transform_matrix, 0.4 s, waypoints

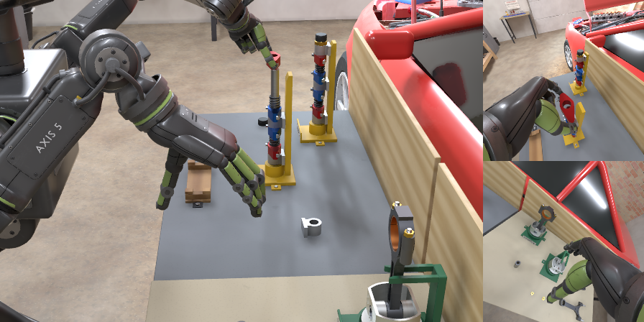R 399 -447 379, 0 0 -100, 100 0 0, 96, tips 15 -12 123, 21 106 124, 4 106 125, -13 107 122, -28 104 102. L 528 302 316, 50 0 -87, 1 -100 0, 45, tips 15 -5 124, 15 -85 125, 7 -45 63, -10 -43 56, -22 -42 51. Base. Camera 428 -1190 816, 2 89 -46, 100 -3 -2
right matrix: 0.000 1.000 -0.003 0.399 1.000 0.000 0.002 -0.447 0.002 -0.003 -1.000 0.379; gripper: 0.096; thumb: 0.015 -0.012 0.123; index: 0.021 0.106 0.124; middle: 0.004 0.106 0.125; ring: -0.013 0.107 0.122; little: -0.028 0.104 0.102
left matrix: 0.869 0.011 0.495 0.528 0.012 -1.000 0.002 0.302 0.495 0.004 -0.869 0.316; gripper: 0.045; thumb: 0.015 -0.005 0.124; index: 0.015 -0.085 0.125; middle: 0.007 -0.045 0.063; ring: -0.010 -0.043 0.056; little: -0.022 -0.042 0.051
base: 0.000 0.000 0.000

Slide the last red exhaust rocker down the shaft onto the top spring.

right matrix: 0.000 1.000 -0.002 0.398 1.000 0.000 0.002 -0.447 0.002 -0.002 -1.000 0.379
left matrix: 0.866 0.005 0.500 0.531 0.003 -1.000 0.004 0.303 0.500 -0.002 -0.866 0.295; gripper: 0.030; thumb: 0.016 -0.024 0.123; index: 0.017 -0.066 0.124; little: -0.022 -0.042 0.050
